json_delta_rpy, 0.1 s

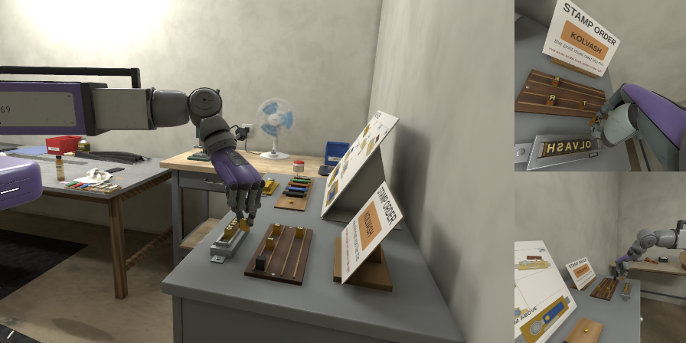R 672 198 1021, -1 -1 -100, 90 -44 -1, 0, tips 16 36 121, 16 62 122, 7 32 70, -8 28 64, -17 31 56. Base. Camera 870 -349 1260, -30 92 -24, 95 32 4

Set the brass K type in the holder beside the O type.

{"arm": {"position": {"x": -8.5, "y": -2.6, "z": -0.2}, "rotation": {"roll": -0.1, "pitch": 0.1, "yaw": 7.6}}}
